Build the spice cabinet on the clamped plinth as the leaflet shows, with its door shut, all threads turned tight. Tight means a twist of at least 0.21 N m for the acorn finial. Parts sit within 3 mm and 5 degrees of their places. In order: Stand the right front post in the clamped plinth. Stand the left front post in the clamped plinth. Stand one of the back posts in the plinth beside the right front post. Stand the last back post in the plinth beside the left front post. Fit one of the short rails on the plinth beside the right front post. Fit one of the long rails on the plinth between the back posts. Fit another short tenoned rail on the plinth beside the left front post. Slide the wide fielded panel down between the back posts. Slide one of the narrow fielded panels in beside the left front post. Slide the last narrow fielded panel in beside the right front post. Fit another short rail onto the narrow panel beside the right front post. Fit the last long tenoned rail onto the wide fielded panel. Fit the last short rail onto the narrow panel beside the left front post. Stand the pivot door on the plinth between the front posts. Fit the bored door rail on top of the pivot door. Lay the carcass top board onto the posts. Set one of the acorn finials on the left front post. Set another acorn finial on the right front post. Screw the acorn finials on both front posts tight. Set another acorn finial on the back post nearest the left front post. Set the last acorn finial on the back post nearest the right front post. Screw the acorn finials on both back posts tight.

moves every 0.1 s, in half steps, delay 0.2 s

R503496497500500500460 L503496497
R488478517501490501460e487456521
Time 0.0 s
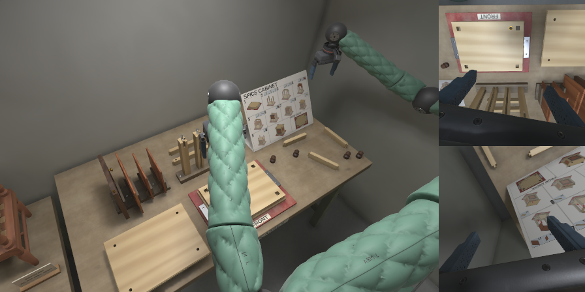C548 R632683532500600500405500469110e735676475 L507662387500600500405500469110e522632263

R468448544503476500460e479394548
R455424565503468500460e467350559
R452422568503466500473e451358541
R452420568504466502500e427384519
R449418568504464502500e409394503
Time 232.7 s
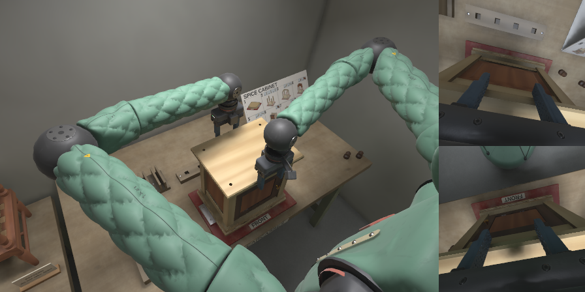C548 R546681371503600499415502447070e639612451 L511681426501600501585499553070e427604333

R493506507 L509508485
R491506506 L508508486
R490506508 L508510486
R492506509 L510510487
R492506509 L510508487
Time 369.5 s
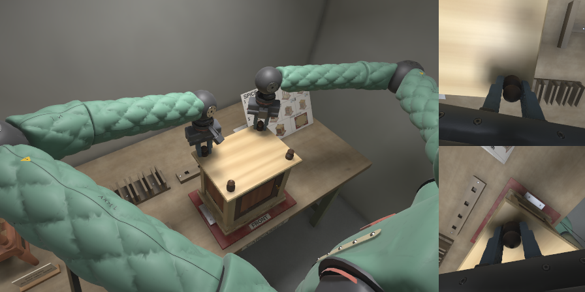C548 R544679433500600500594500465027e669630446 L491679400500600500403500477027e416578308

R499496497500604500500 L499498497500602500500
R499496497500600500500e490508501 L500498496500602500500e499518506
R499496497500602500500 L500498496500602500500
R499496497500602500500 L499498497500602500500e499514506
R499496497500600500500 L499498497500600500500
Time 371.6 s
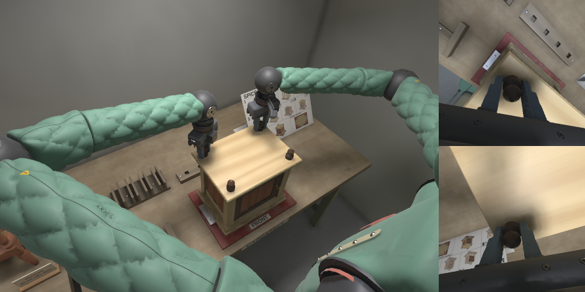C548 R544679433500600500410500457027e669637445 L491679400500600500551500586040e414585307

R499496497500546500500
R499496497500572500500e493508500
R499496497500584500500
R500496496500576500500
R499496497500500500500
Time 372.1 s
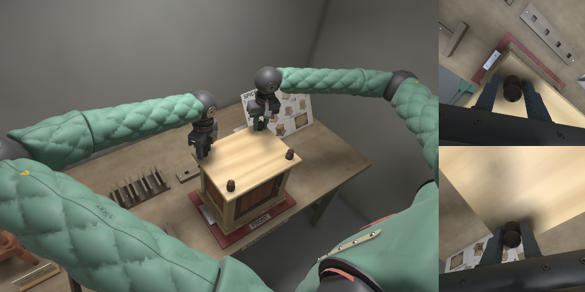C548 R544679433500600500401500485027e669638445 L491680399500600500551500586040e414585307

hold
hold
hold
hold
R499498497500498500513 L499498497500500500460
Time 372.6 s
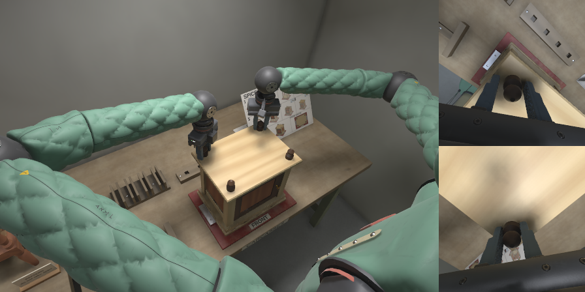C548 R544679433500600499400500500027e669639445 L491679399500600500551500586040e414585307

hold
hold
hold
hold
L500496496500522500500
L499496497500556500500
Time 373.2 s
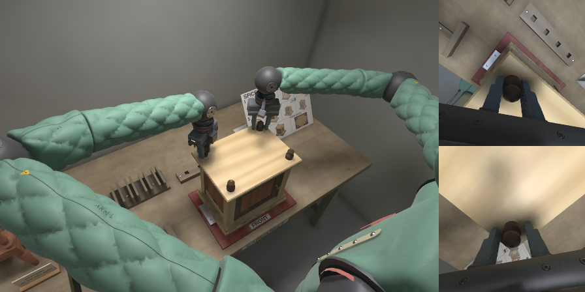C548 R544680433500600499400500500040e669639445 L491680400500600500551500586027e414585307

L499496497500578500500e500512507
L500496496500584500500
L500496496500570500500
L499498497500494500500e502508508
hold
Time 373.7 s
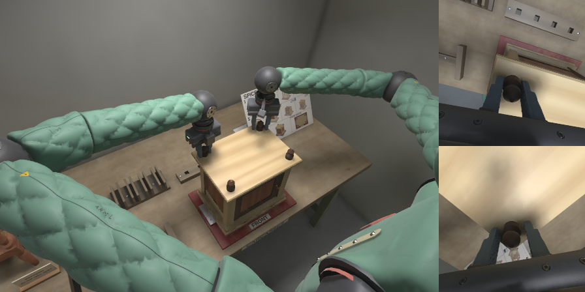C548 R544679433500600499400500500040e669639445 L491680399500600500589500546027e414587307

hold
hold
hold
R499496497500476500497 L499498497500498500513
R499496497502450501500
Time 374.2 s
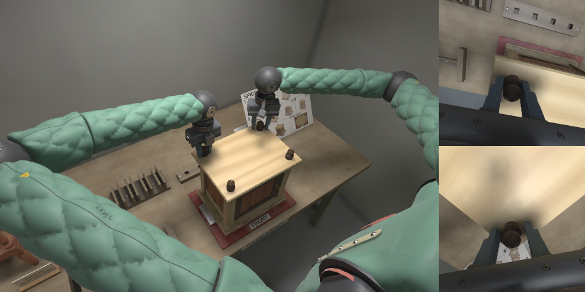C548 R544680433500600499400500500040e669639445 L491680399500600500584500554026e414586307

R501494498502440501500
R501494498502446501500
R501496498500464500500
hold
hold
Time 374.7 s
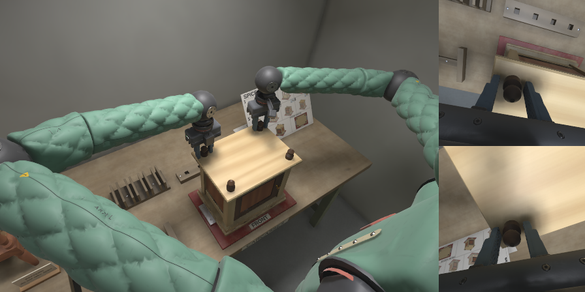C548 R544679433499600500409500459037e669638445 L491680399500600500584500555039e414586307

R499498497500502500463
hold
hold
hold
R500496496501506498500
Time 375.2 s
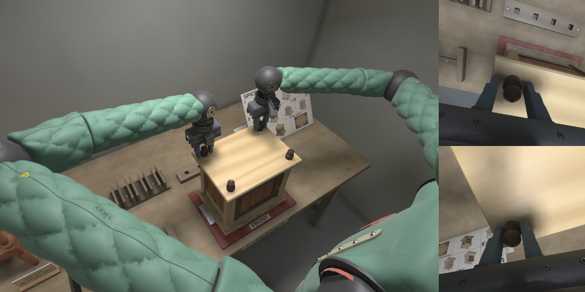C548 R544679433500600500410500457027e669638445 L491680399500600500584500555039e414586307

R500496496501534498500
R499496497500566500500e490506501
R499496497502582501500
R501496498502586501500
R499496497500586500500
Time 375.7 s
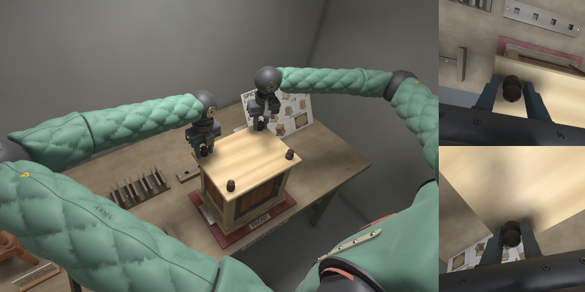C548 R544679433500600500400500495027e669639445 L491680400500600500584500555039e414586307

R499496497500586500500
R499498497500586500500e491512499
R499498497500580500500
R499498497500556500500
R499498497500532500500
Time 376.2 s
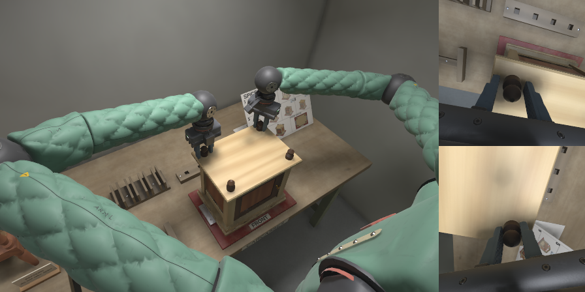C548 R544679433500600500420500561027e668641444 L491680400500600500584500555039e414586307

R499496497
hold
hold
R499496497502500501517 L499496497500500500504
hold
hold
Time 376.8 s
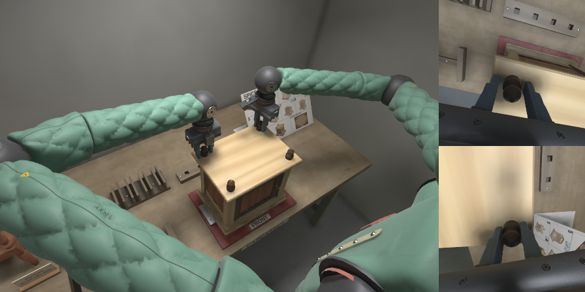C548 R544679433500600500434500575027e668642444 L491680400500600500584500555039e414586307

hold
R499498497
hold
R499474497 L501474498
R501432498 L499434497502498501500
R514408504 L487410487e497466475
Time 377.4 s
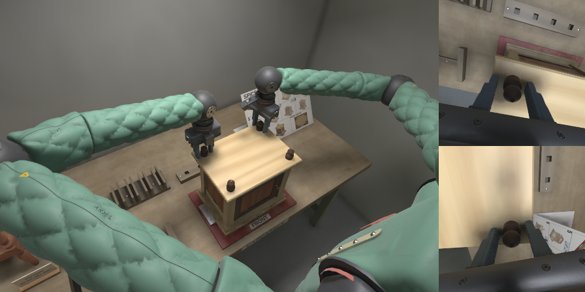C548 R544679433500600500434500575044e668642444 L491679399500600499584500555043e414585306

R534412517 L467414473501500498500e489468453
R554426531 L448426463e481480436
R568436542e559458492 L431436455e477490427
R572446544e568440488 L426446452e480498426
R575448546e569442484 L424448451e480502422
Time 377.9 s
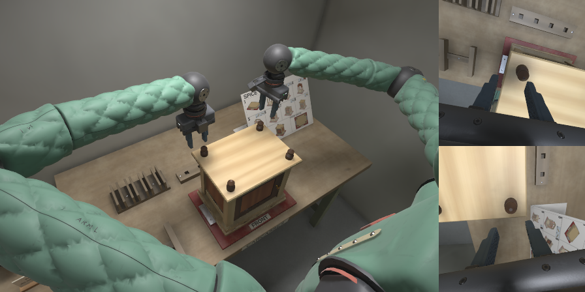C548 R551660437500600501434499575044e673633445 L484660395500600501583499555043e411577295

R559458534 L441460462e487502445
R528478515 L472480480
hold
hold
hold
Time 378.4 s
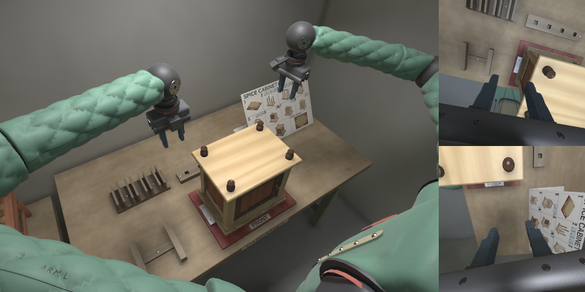C548 R566649447500600500434499575044e689622441 L469649385500600501583499555043e407576276

hold
hold
hold
hold
hold
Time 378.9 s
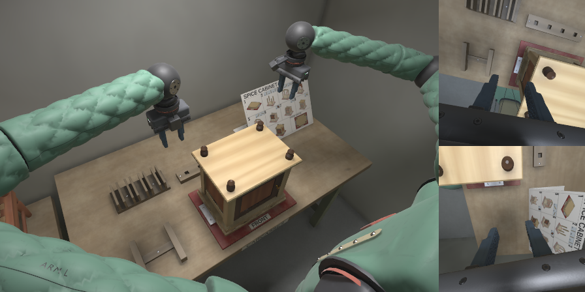C548 R566649447500600500434500575044e689622441 L469650386500600500583500555043e407576276

hold
hold
hold
hold
hold
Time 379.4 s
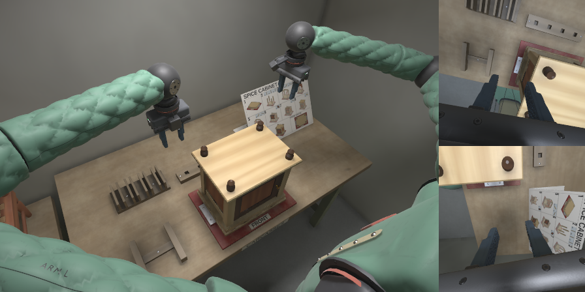C548 R566649447500600500434500575044e689622441 L469650386500600500583500555043e407576276

hold
hold
hold
hold
hold
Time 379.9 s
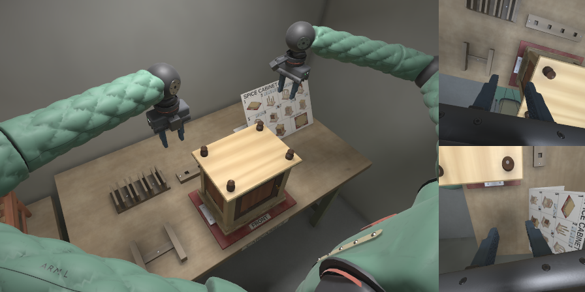C548 R566649447500600500434500575044e689622441 L469650386500600500583500555043e407576276

hold
hold
hold
hold
hold
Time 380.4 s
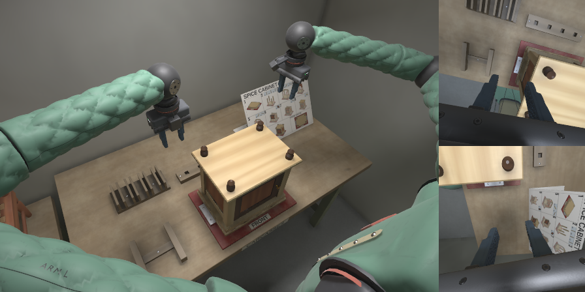C548 R566649447500600500434500575044e689622441 L469650386500600500583500555043e407576276

done
